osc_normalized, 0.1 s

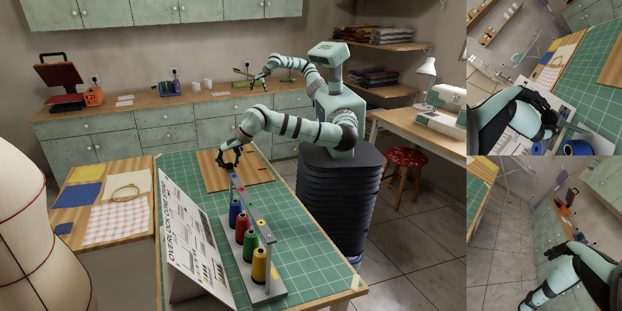R 399 -398 1142, 0 -1 -100, 91 -42 0, 81, tips 13 -10 103, 18 89 104, 3 90 105. L 546 493 1118, -1 1 -100, -100 2 1, 28, tips 13 -20 104, 20 -60 105, 5 -61 105. Base. Camera 487 1316 1607, 5 -88 -48, -100 -3 -4

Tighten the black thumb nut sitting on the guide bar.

[0.000, 0.000, 0.000, 0.000, 0.000, 0.000, -1.00, 0.000, 0.000, 0.000, 0.000, 0.000, 0.000, 0.000, 0.000, 0.000, 0.002, 0.000, 0.000, -0.003, -0.004, 0.314, 0.24, 0.000, 0.000, 0.000, 0.000, 0.000, 0.000, 0.000, 0.000, 0.000, 0.000, 0.000, 0.000]
